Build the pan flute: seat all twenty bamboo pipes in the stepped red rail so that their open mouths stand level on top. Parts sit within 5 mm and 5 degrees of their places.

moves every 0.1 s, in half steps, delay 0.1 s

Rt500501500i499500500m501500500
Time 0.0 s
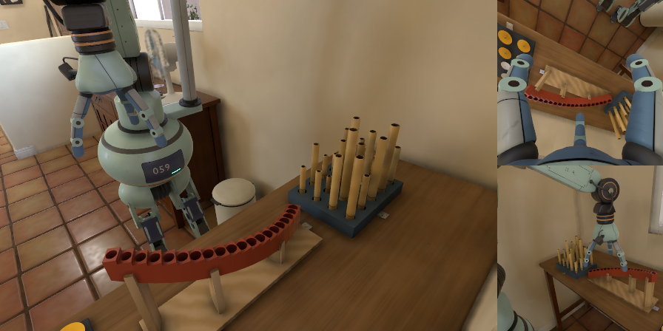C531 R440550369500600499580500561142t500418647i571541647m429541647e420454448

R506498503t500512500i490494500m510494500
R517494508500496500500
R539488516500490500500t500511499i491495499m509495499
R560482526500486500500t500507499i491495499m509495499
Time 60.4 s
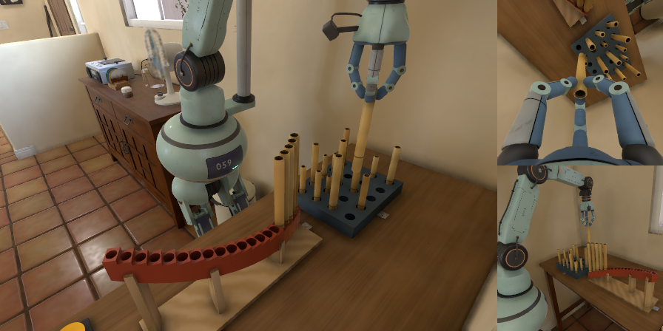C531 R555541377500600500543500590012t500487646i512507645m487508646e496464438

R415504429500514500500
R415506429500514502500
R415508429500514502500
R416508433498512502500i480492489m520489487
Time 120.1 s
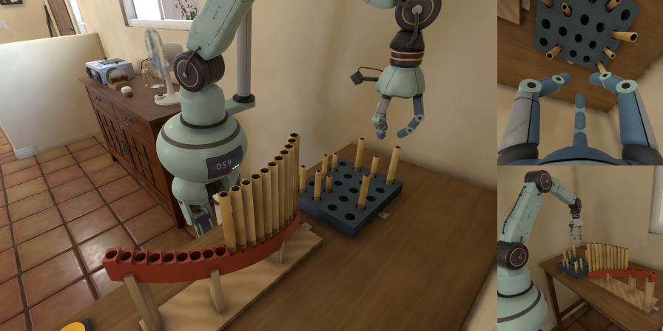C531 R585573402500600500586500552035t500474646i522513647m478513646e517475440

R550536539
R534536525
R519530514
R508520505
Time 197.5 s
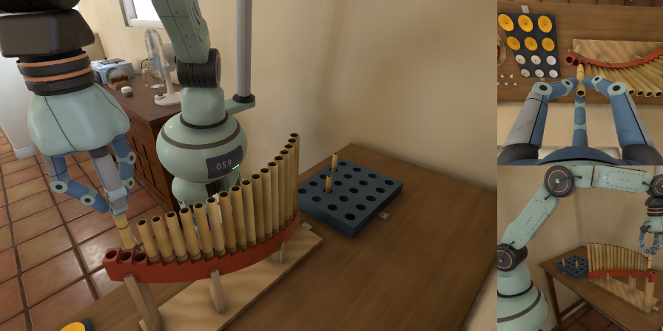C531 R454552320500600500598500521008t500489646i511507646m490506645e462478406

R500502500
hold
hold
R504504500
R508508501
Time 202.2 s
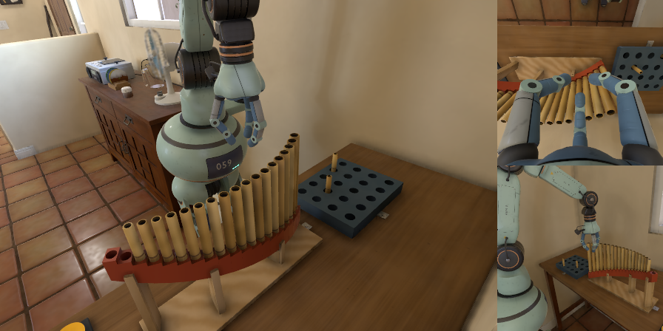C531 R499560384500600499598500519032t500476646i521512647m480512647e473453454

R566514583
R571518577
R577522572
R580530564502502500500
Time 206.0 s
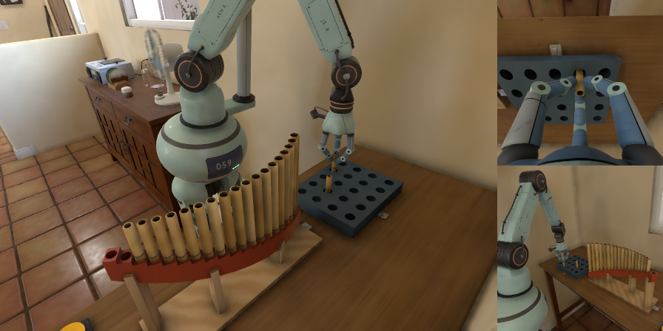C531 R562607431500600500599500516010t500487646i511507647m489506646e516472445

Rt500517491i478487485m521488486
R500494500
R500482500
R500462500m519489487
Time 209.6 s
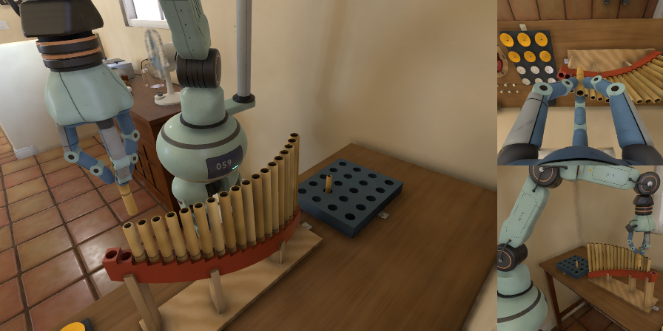C531 R449548328500600501599500516007t500488646i510506646m490506646e461472413

R496506443
R508512461
R508516479
R505514492
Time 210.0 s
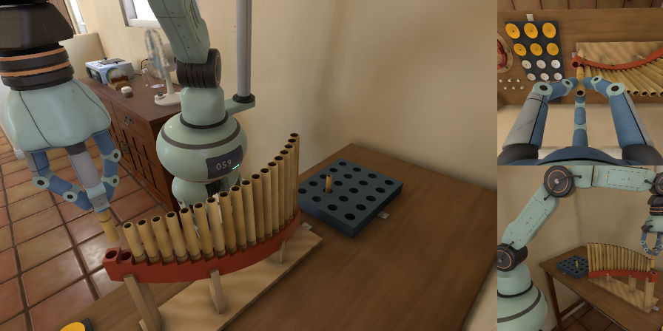C531 R449551319500600500599500517007t500488646i510506646m490506646e460479405

R502510498
hold
hold
hold
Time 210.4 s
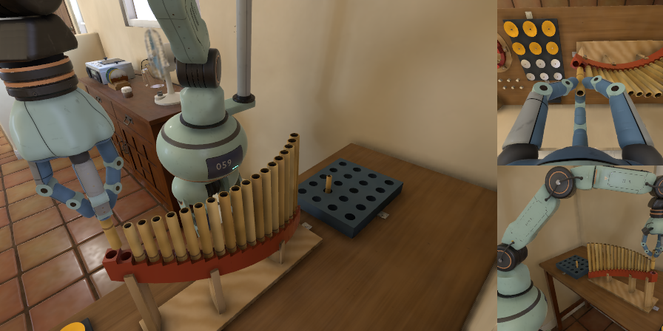C531 R450552319500600500599500516007t500488646i510506646m490506646e460480405

R502506502
R506510503
R506510503
R506510503
R504512500
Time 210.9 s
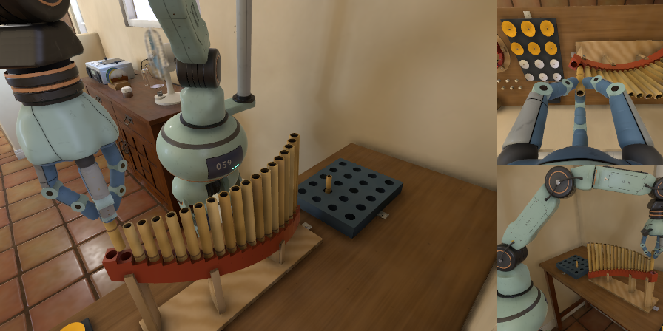C531 R450554320500600500599500516007t500488646i510506646m490506646e461479405

R502516500
R500520500
R500520500
R500512500
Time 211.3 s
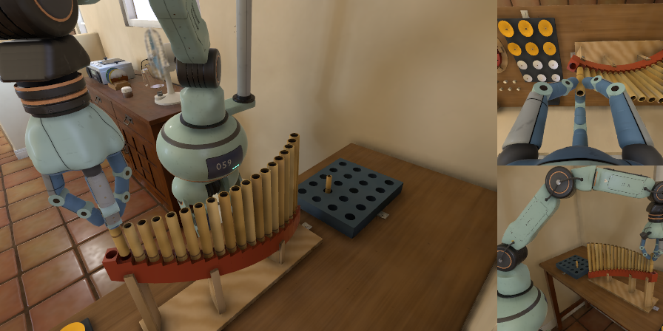C531 R451558320500600500599500516007t500488646i510506646m490506646e461480404

hold
hold
R500508500
R500516498502500500500
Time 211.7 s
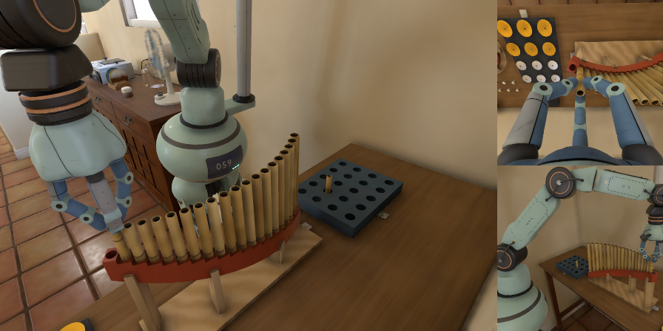C531 R451559320500600500599500516007t500488646i510506646m490506646e461480404

R500524498
R500528498
R500526500
R500520502
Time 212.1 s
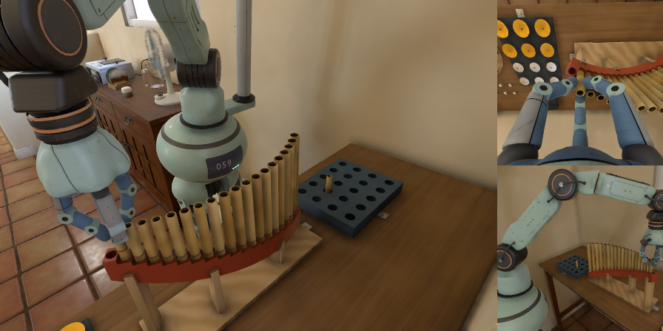C531 R451565319500600501599500516007t500488646i510506646m490506646e461482403

R500510500
hold
hold
Rt500509496i490492494m510495495
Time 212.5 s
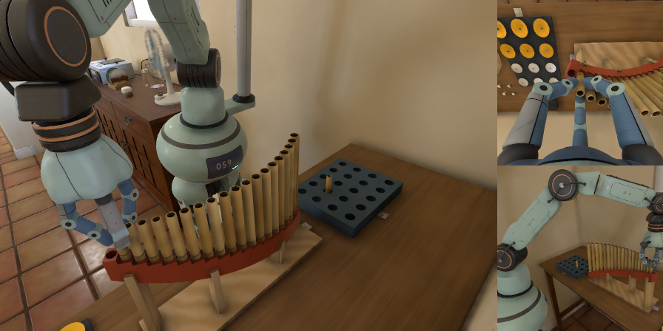C531 R451566319500600501599500516007t500488646i510506646m490506646e461482403

R500500500t500499500i499500500m501500500
R500498500t500498500i502501500m498501500
R500496500t500496500i503502500m497502500
R500484500t500490500i509505500m491505500
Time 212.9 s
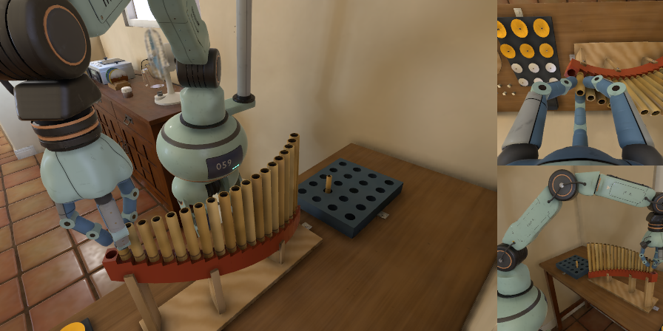C531 R451565319500600501599500516013t500486647i512507647m488507646e461482403

R500472500t500490500i509505500m490505500
R504458504t500493500i507504500m493504500
R511452509
R532456519i501500500
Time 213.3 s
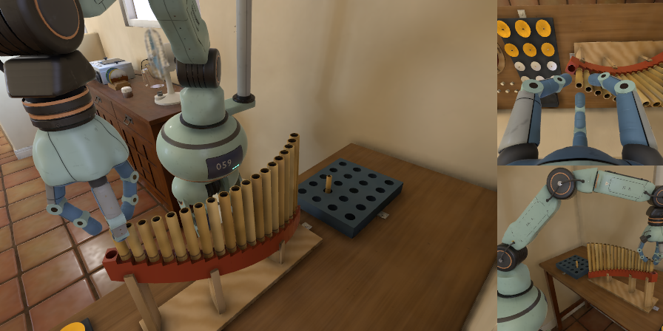C531 R452557320500600501599500516031t500476647i521512647m480512646e462479405

R553468533502502500500
R576478546
R589490553
R597496556500500500500
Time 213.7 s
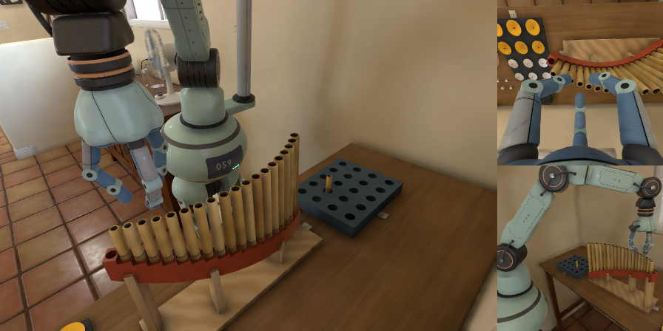C531 R467552329499600501599501515032t500476647i521512647m479512646e468472414

R597498556
R595500556
R595500556500502498500
R595502556
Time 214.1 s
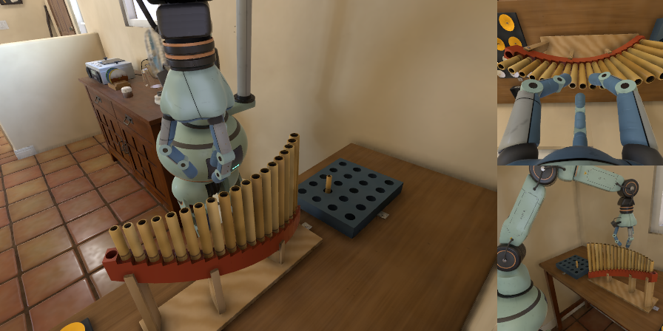C531 R488552342499600500599501515032t500476647i521512647m479512646e475465424

R593502556
R593500554
R593500554500502500500
R593504556
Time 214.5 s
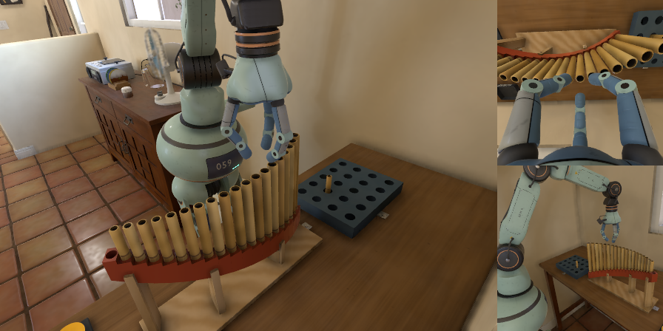C531 R506552352499600500599501514032t500476647i521512647m479512646e480463430

R595504558
R593506558
R589512557500502498500
R586524563
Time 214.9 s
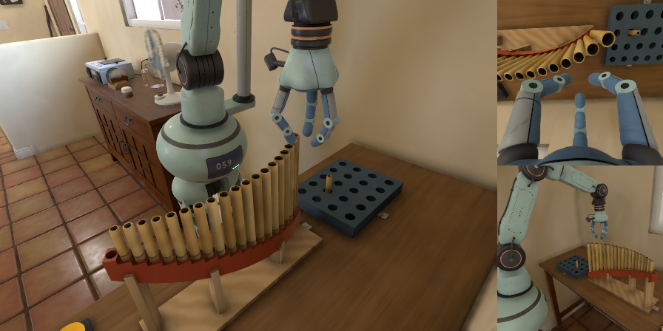C531 R529554367499600500599501513032t500476647i521512647m479512646e486461436

R576534566
R567548571
R555558570500502498500
R541570570
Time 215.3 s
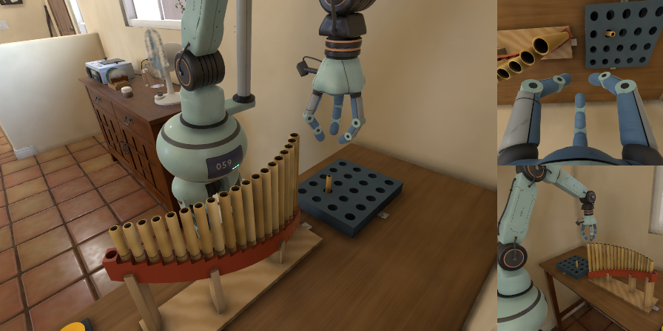C531 R542562380499600500599501512032t500476647i521512647m479512646e491462438

R531578569
R521580566
R516582564
R512582558
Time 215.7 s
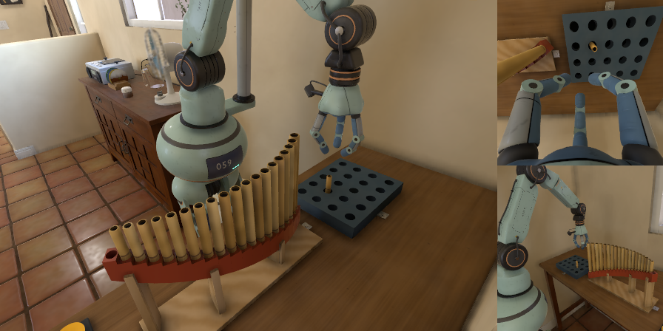C531 R549582396500600500599500511032t500476647i521512647m479512646e498464439

R509576547500502498500
R507564535
R504550524
R503536512
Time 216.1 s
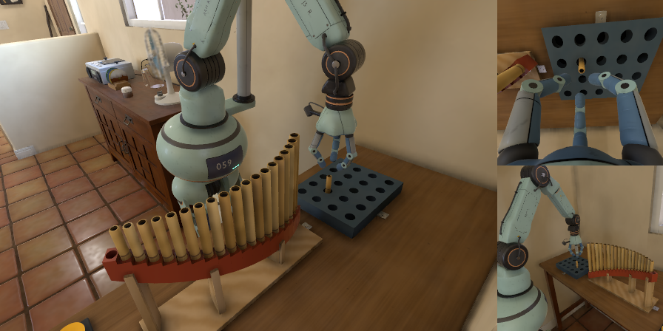C531 R551595404500600500599500511032t500476647i521512647m479512646e503467438

R500522504
R500510500
hold
hold
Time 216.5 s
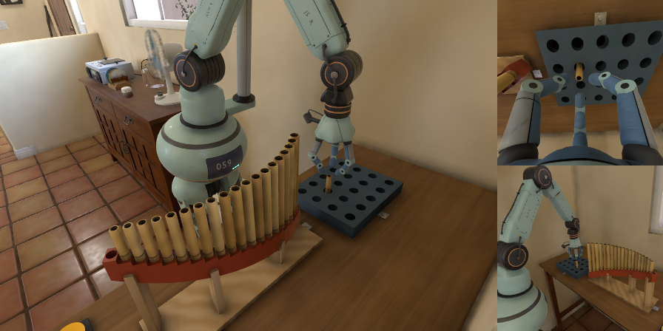C531 R551599405500600500599500511032t500476647i521512647m479512646e505469437

R498510500
R498522500
R498534500
R500540500
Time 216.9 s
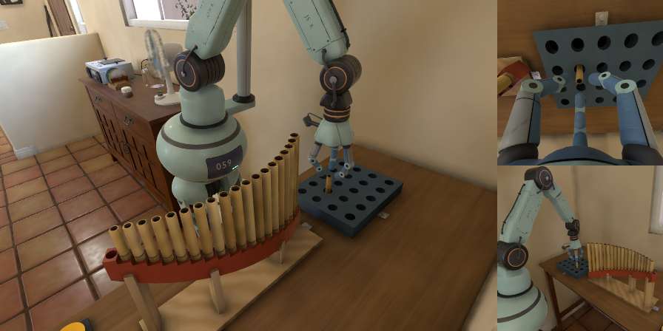C531 R551603405501600500599499511032t500476647i521512647m479512646e507471435

R500534500
R500522500
hold
R500504500
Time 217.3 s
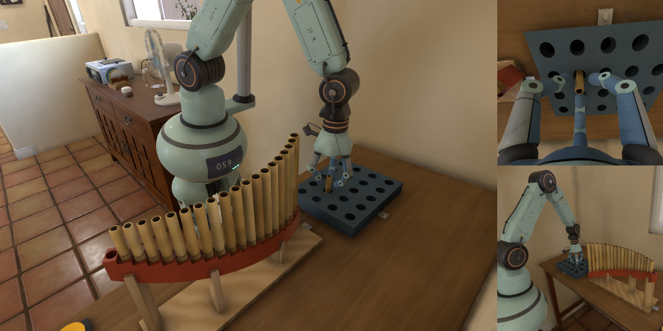C531 R551609405500600500599500511032t500476647i521512647m479512646e510474433

R500500500
hold
Rt500506500i495497500m504498501
Rt500512500i489494500m509495501
Rt500512500m510494500
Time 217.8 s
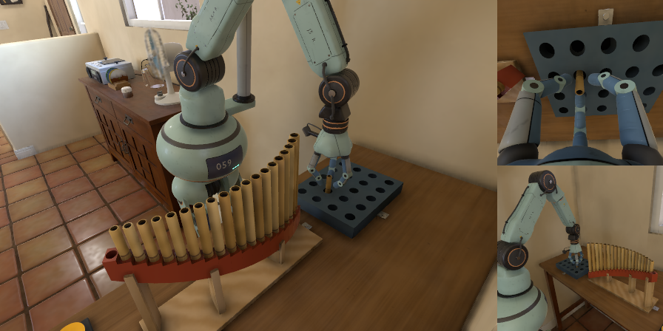C531 R551609405501600500599499511027t500479647i519511647m481511647e510474433

Rt500503499i496498498m504498498
Rt500508496i489494494m511493494
Rt500504499i495497498m505497498
Rt500510496i488493494m512493494
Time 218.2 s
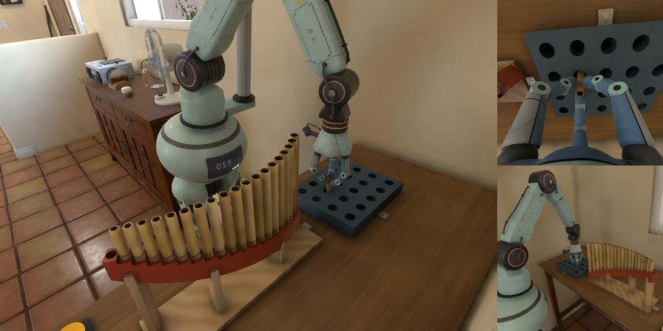C531 R551609405501600500599499511009t500488646i511506645m488506645e510474433

Rt500515493i481489489m519490489
R500498500t500517491i479488486m521488487
R500488500t500516491m520489487
R500472500
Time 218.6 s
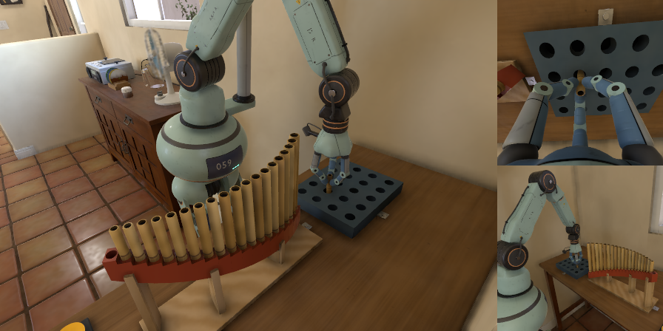C531 R551608405501600500599499511007t500489646i511506646m490506645e510474433

R500450500
R498432502
R483422504500500502500
R467414509
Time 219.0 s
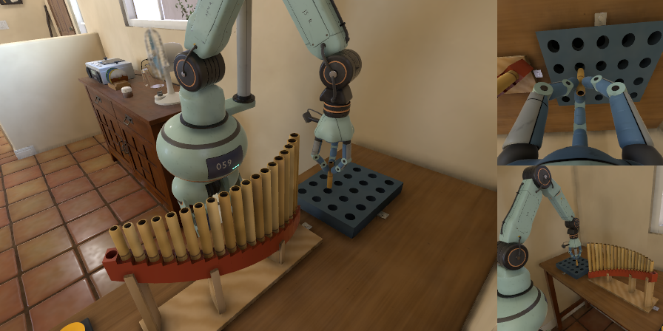C531 R549594405500600500599500511007t500489646i511506646m490506645e502466439

R453414511
R440414512
R433418509
R429424505
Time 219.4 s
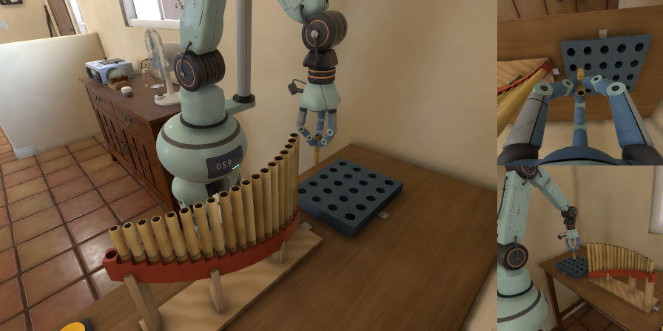C531 R539577408500600500599500511007t500489646i511506646m490506645e490458447

R422428492i478488485m520491487
R418436480
R417448464
R417458449
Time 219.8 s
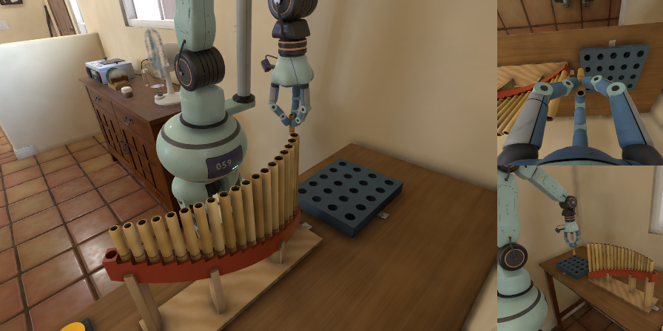C531 R519561404501600500599499511007t500489646i511506646m490506645e472452460

R418470437
R419478430
R421484424
R423488422
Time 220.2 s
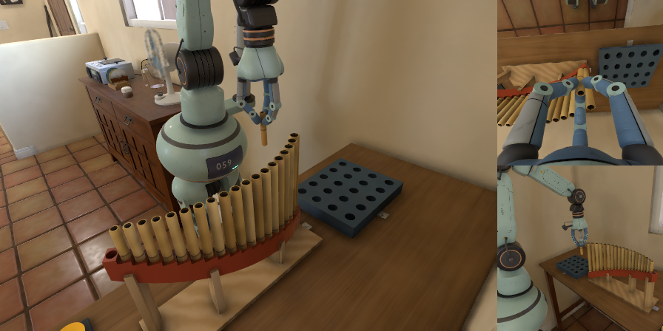C531 R502555390501600500599499511007t500489646i511506646m490506645e471452460

R424490420
R422490420
R423492422
R424492420500500500500
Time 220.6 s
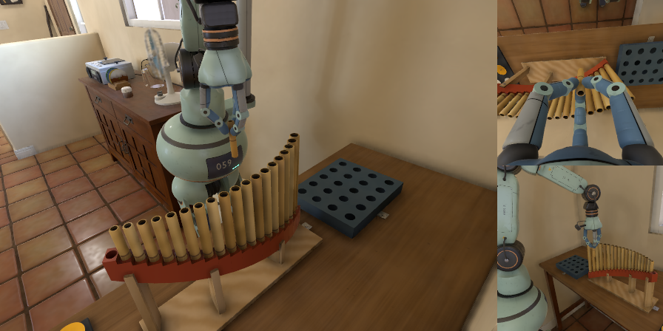C531 R485553373500600500599500511007t500489646i511506646m490506645e472454450

R424492420
R422492418
R424492420
R425492422
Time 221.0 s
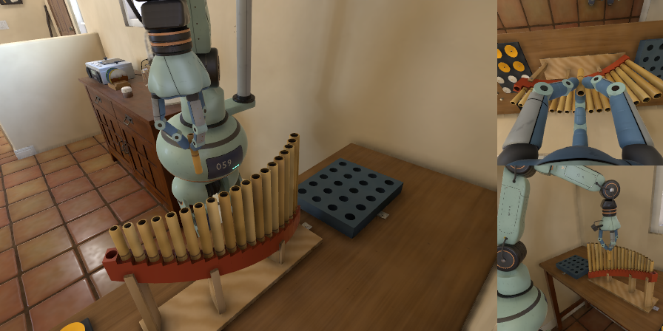C531 R471551358501600501599499511007t500489646i511506646m490506645e470457440

R425492422
R426492418
R428492418
R434492419
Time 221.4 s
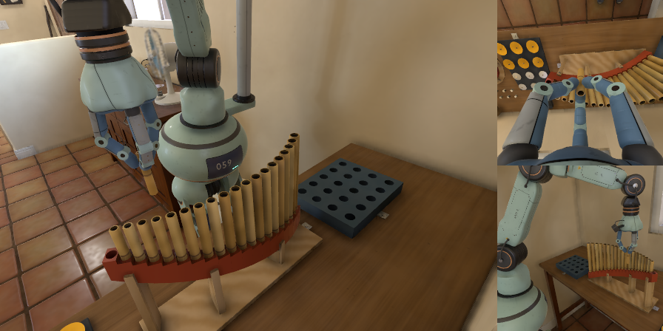C531 R453548338501600501599499511007t500489646i511506646m490506645e463466422

R445496422
R459500428
R482506440
R499512452
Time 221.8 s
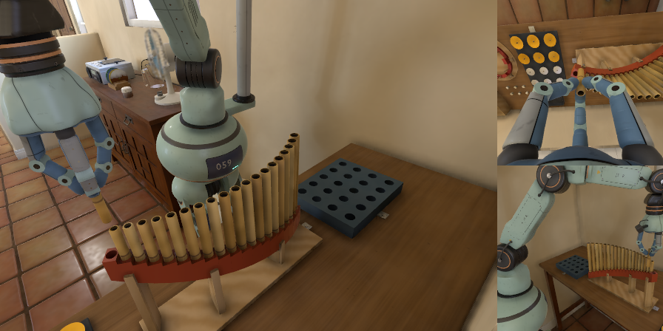C531 R444548323500600501599499511007t500489646i511506646m490506645e458477408

R507516471i478489485m520492488
R507516487
R504512496
hold
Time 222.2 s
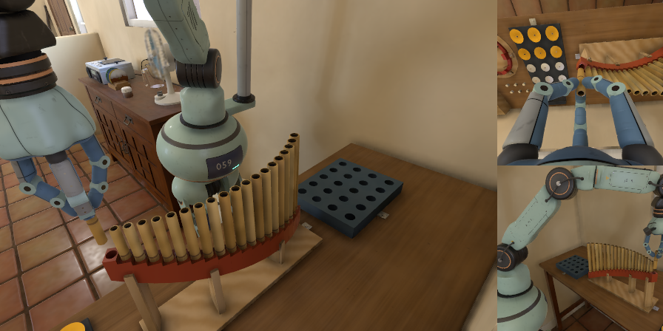C531 R445551319500600500599500511007t500490646i511506646m490507646e458480404

R500502500
hold
hold
hold
R502506500
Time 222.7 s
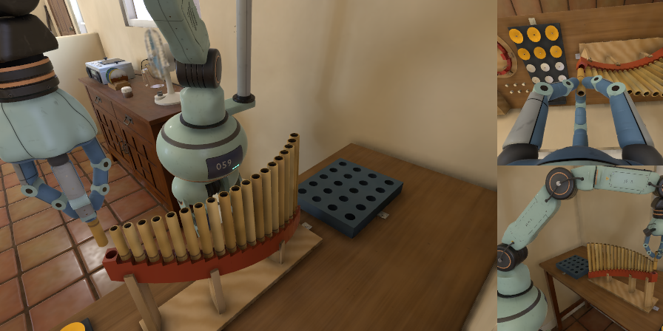C531 R445552319500600500599500511007t500490646i511506646m490507646e458480404

R504510500t501514492
R504512500
R504510500
R502512500
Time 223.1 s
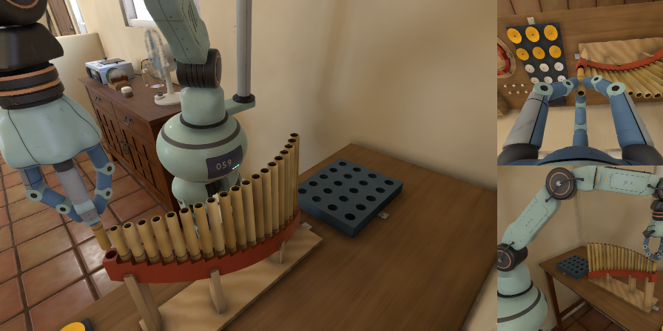C531 R446554319500600500599500511007t500490646i511506646m490507646e459481404

R502518500
R500520500
R500518500
R500512500
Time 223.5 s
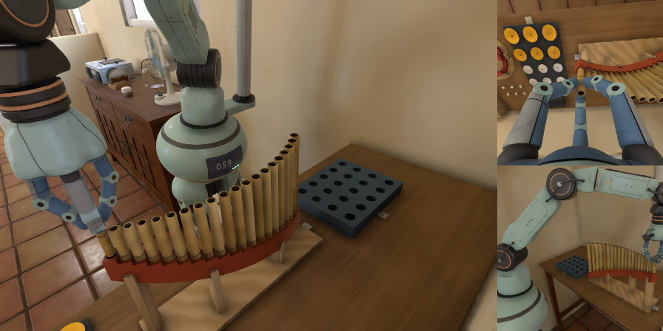C531 R446557319500600500599500511007t500490646i511506646m490507646e459481403

hold
hold
hold
R500508500
R500516500
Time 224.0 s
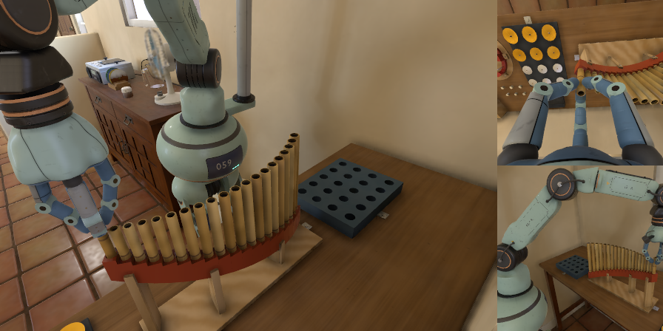C531 R446559319500600500599500511007t500490646i511506646m490507646e459481403

R500524500
R500528500
R500526500t501514492i477489484m520490487
R500520500
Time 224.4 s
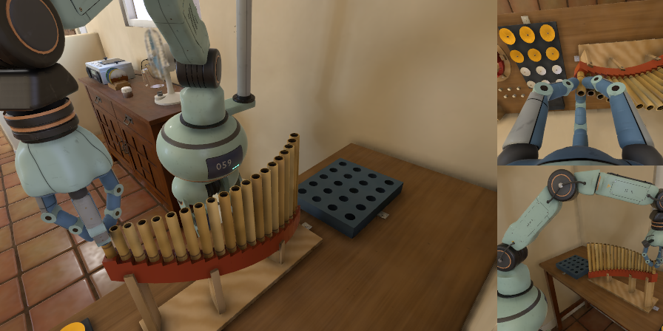C531 R446564319500600500599500511007t500490646i511506646m490507646e459482402

R500510500
Rt501514492
Rt501514492
Rt501514492
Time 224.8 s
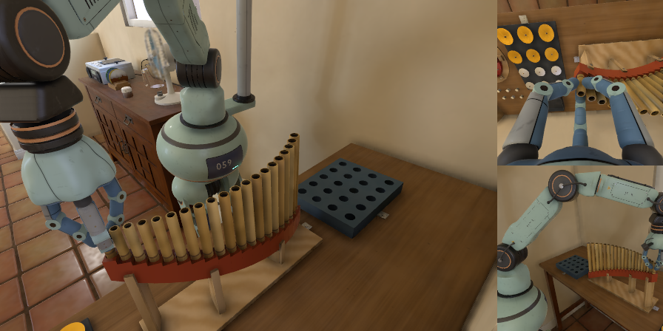C531 R446565319500600500599500511007t500490646i510506646m490507646e459482402

Rt501511494i482492489m515493491
Rt500504498i494497497m506497497
R500502500t500499500i501500500m499500500
R500500500t500497500i503501500m498501500
R500496500t500495500i504502500m496502500
R500486500t500481500i515509500m485509500
R500474500t500471500i524514500m475514500
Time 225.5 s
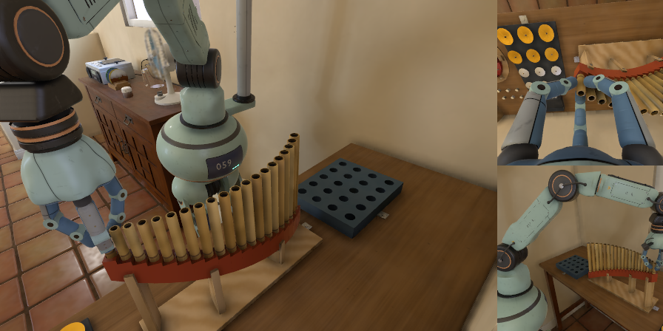C531 R446565319500600500599500511015t500485646i514508646m487508646e459482402

R502456504t500467500i529517500m470517500
R503438508t500477500m478512500
R508422521i512507500
R513414533
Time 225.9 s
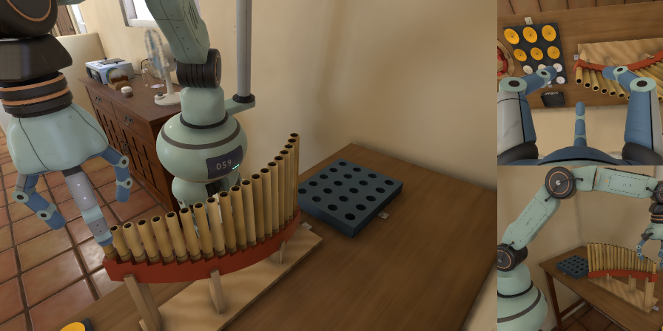C531 R447551321500600500599500511085t500449646i543525646m456525646e459478406

R516420540
R516430540
R513446533
R511462529
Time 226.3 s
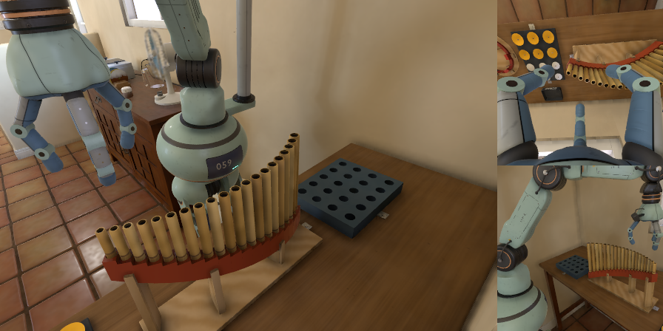C531 R450537328500600499599500511087t500448646i545526647m455526646e461471414

R510480521
R507496515
hold
hold
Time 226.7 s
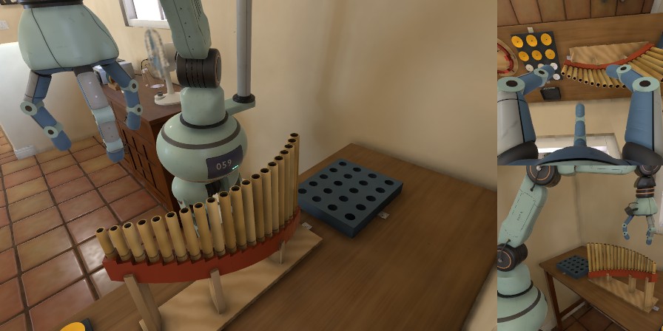C531 R452534333500600500599500511088t500448646i545526647m455526646e462467419

hold
hold
hold
hold
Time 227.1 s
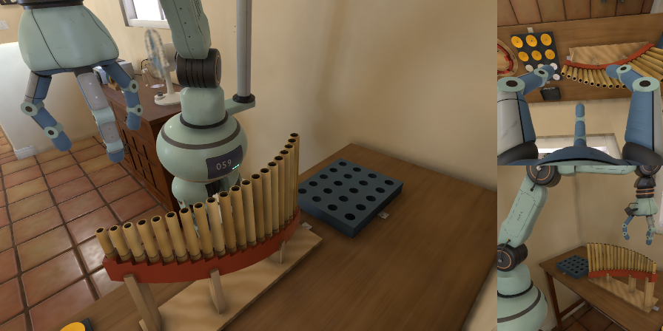C531 R452534333500600500599500511088t500448646i545526647m455526646e462468419

hold
hold
hold
hold
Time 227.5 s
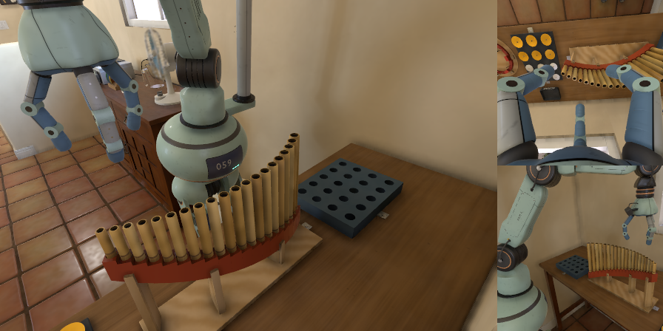C531 R452534333500600500599500511088t500448646i545526647m455526646e462468419

hold
hold
hold
hold
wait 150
done
